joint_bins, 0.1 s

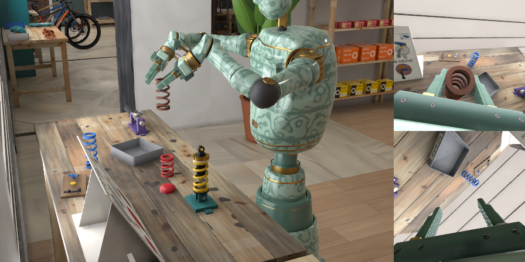R joints 91 57 -78 115 85 -73 101, 556 -201 300, 65 28 -70, 12 88 47, 75. L joints 86 44 -64 117 79 -97 -96, 563 153 360, 78 -18 -60, -23 -97 -1, 51. Torso joints 386. Base. Camera 828 1716 745, -23 -91 -33, -97 25 -1

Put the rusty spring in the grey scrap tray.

128 128 128 128 128 128 128 175 123 121 125 124 119 134 125 94 128 128 128 128
